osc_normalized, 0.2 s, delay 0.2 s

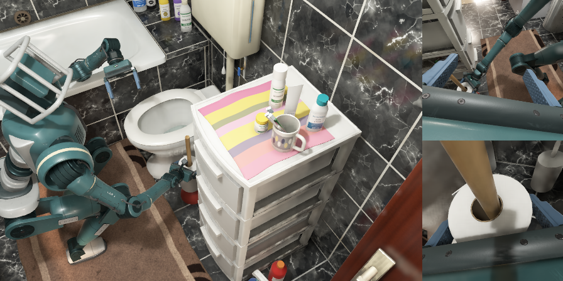R 562 -76 266, 71 45 -54, 54 -84 0, 110. L 366 77 762, -12 -86 -49, -93 27 -25, 110. Camera 147 -1082 1844, 29 55 -78, 88 -48 -1

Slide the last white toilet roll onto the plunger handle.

[-0.068, -0.041, 0.078, 0.000, 0.000, 0.000, -1.00, 0.000, 0.000, 0.000, 0.000, 0.000, 0.000, -1.00]
